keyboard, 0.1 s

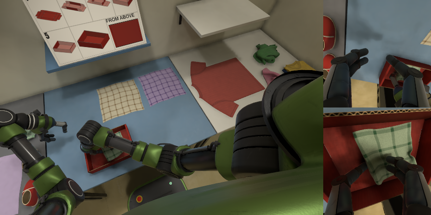R -293 814 219, 24 97 10, 89 -26 37, 40, tips 0 -29 145, 12 28 147, -12 28 146. L -498 708 264, 0 100 0, 83 0 56, 40, tips 0 29 145, 12 -28 147, -12 -28 147. Base. Camera 842, 0 86 50, 100 0 0

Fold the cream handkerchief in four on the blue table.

R> a1 r1
